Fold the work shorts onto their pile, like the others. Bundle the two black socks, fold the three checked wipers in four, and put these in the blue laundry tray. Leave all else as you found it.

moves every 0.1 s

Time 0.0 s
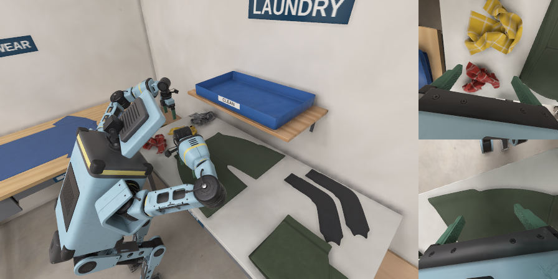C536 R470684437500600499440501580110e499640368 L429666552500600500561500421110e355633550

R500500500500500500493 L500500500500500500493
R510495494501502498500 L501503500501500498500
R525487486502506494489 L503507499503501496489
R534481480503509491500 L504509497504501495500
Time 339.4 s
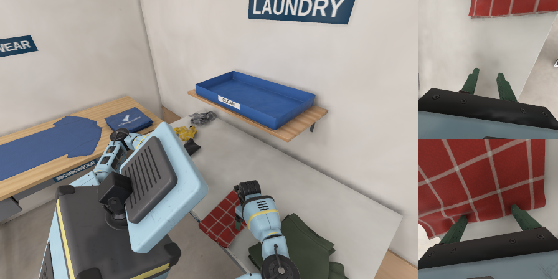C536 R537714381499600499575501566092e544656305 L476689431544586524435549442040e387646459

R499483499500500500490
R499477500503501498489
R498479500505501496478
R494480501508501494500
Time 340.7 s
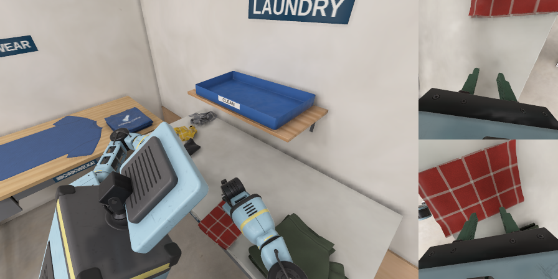C536 R529697382515597521575475561049e546648298 L476689431544586524435549442040e387646459

B489487500
B483479500
B479474499
B479474499
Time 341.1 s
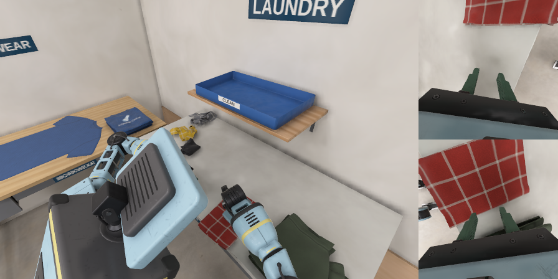C536 R529697371515597521575475561049e546648288 L476689420544586524435549442040e387646449

B482478500
B488485500
hold
hold
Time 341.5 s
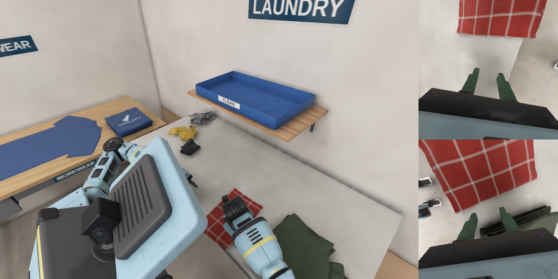C536 R529697362515596521575475561049e546648279 L476689411544586524435549442040e387646440

hold
hold
hold
hold
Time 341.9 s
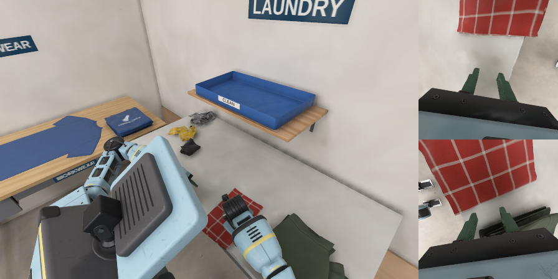C536 R529697363515597521575475561049e546648279 L476689412544586524435549442040e387646440

hold
hold
R493504495504500497497 L506506485501499499500
R485508490508500494494 L512513471501498498500
